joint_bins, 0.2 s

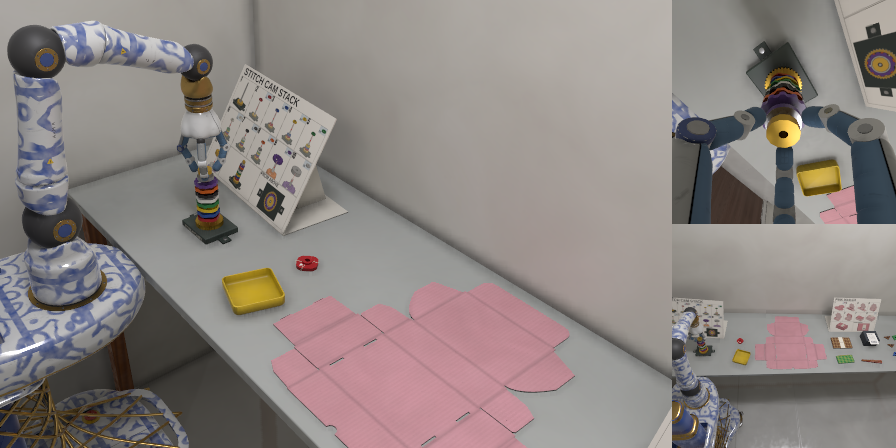R joints -7 0 -4 111 0 68 64, 413 16 942, 0 0 -100, 48 -88 0, 39, tips 0 -27 146, 24 13 146, -24 14 147. Torso joints 384. Base. Camera -244 -1294 1719, 52 66 -54, 79 -61 2

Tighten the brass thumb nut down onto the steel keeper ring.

129 129 129 127 128 130 42 70 128 128 128 128 128 128 128 128 128 128 128 128 128
